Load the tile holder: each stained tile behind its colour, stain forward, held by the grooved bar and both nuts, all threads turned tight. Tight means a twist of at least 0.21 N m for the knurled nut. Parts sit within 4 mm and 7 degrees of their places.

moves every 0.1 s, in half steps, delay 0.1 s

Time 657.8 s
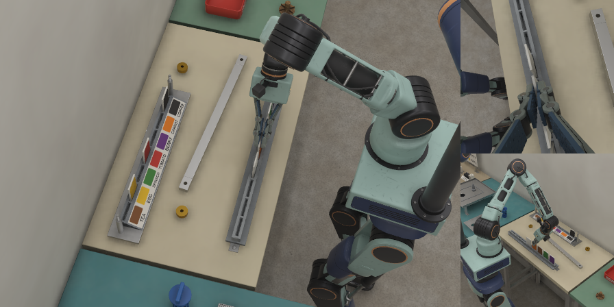C559 R529912510488587452403500524003e537788485

R496416500e552446475
R474416508e542460476
R445430517
R419460528
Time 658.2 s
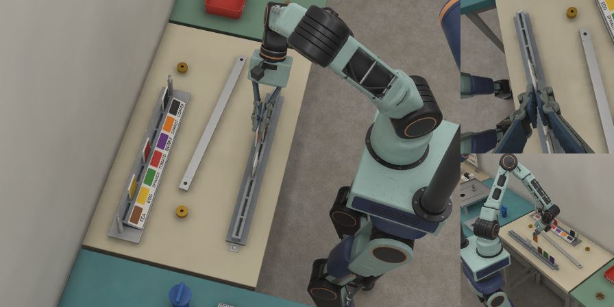C559 R526895511488587453403499524003e547777480

R403488532
R399504532e451548519
R397506533e452552520
R399508532e457550525
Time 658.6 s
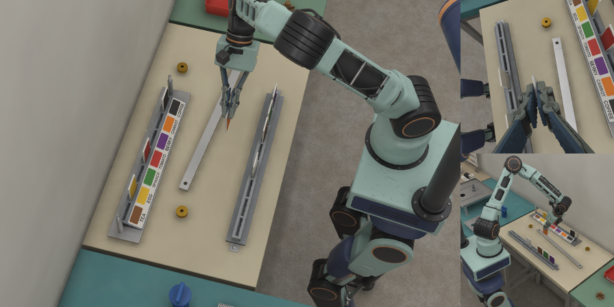C559 R505892518489587452403501523003e542782482

R398508535e459550530
R398508535e462552535
R398508535e465554540
R399508532e467558544
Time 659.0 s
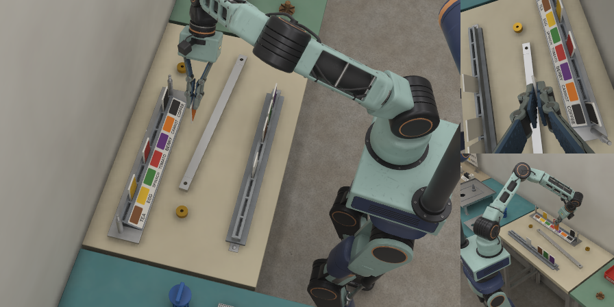C559 R483894525489587452403501523003e532794489

R403508532e472558548
R423506526e481548543
R446504519e489534529
R473502509
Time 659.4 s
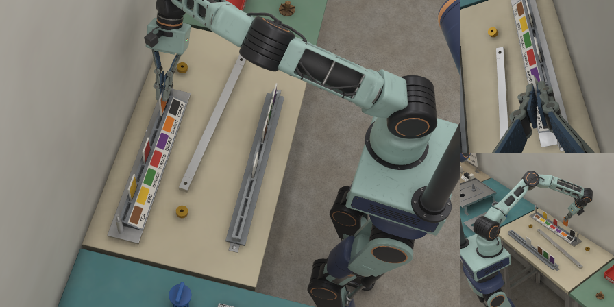C559 R465895531489587452403501523003e526806499

hold
hold
hold
R500522500
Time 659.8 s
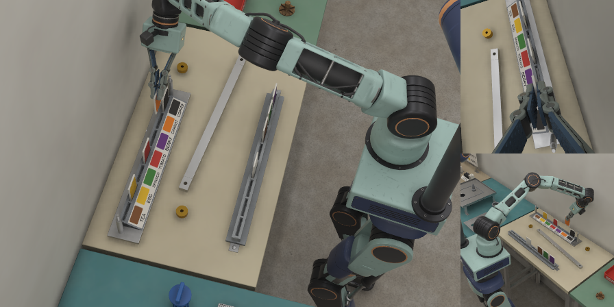C559 R463895532488587452403500524003e525809501

R500544500
R500558500
R500556500
R500544500
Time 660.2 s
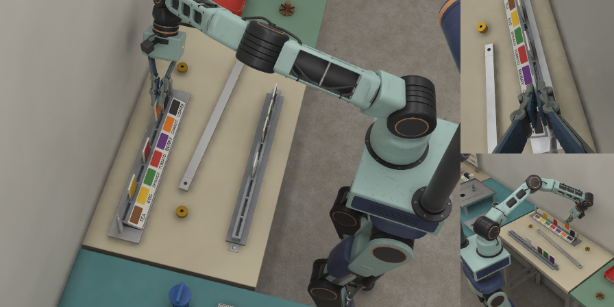C559 R463905532488587452403500524003e524812502

R500530500
R500524500
R501522502
R501522502e495516498
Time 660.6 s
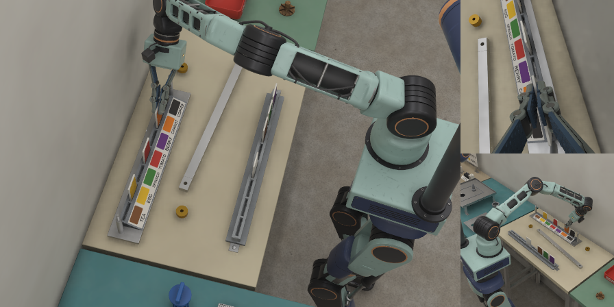C559 R463911532488587452403500524003e523816503

R500522500
R499516498
hold
hold
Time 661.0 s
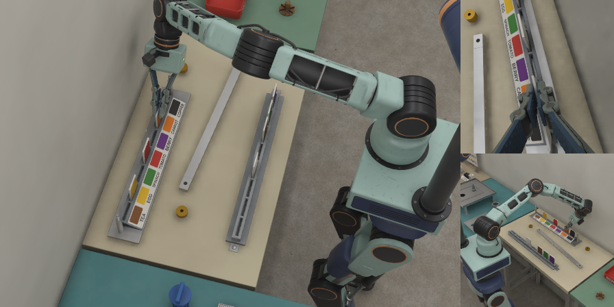C559 R463915532488587452403500524003e522819503

R500500500500500500522
hold
hold
hold
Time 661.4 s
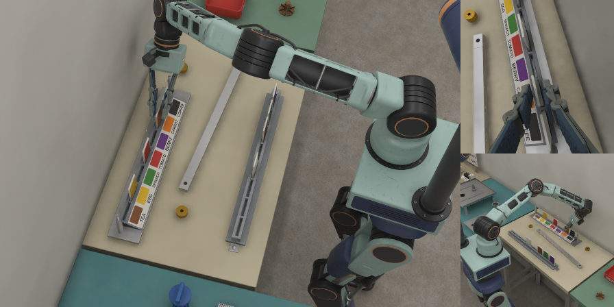C559 R463915532488587452403500524026e522819503

hold
hold
hold
hold
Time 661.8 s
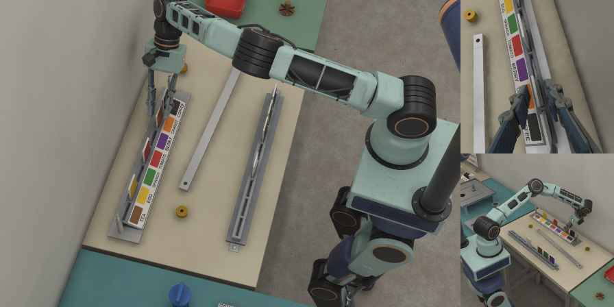C559 R463915532488587452403500524028e522819503

R500474500500500500513
R504444500
R526426497
R552430494e521436468
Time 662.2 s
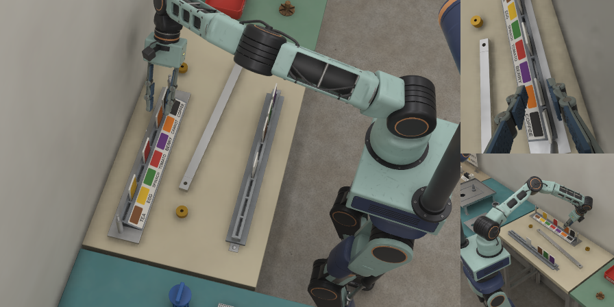C559 R464907532488587452403499524041e523815502

R577458491
R596488487
R605504486
R609508486e522460474
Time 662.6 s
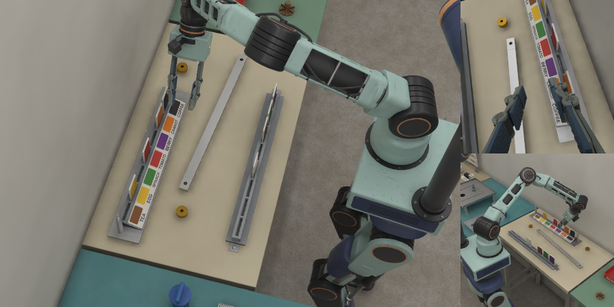C559 R482900530487587452403499524041e528801495

R609510486e519466477
R607508485e522468485
R608508487e523468492
R608508487e520472498
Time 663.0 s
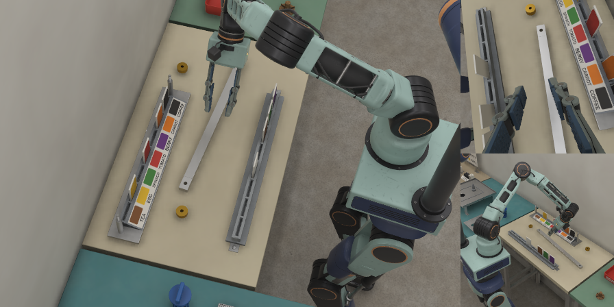C559 R505902527487587452403499524041e534792490

R606510488e519474501
R601510488e517480506
R580506491e513486506
R554504494499500498500e507492505
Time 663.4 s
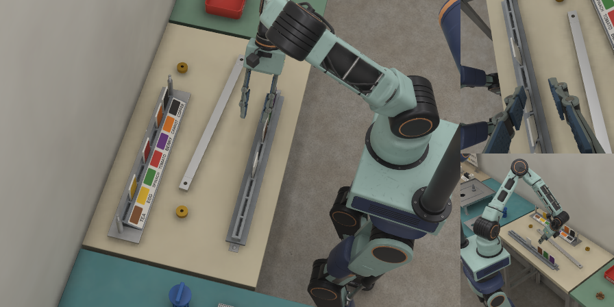C559 R527903524487587452403499524041e538786490

R529502498
hold
hold
R500502500
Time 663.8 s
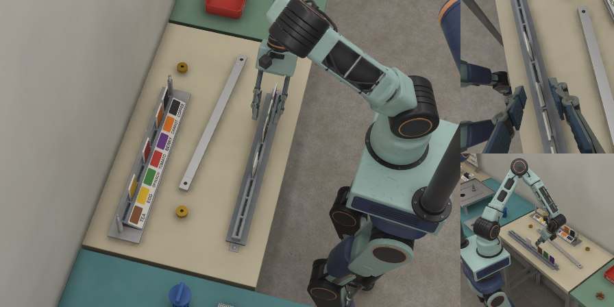C559 R532904523487587452403499524041e540784491

hold
hold
R501522502500500500482
R501542502
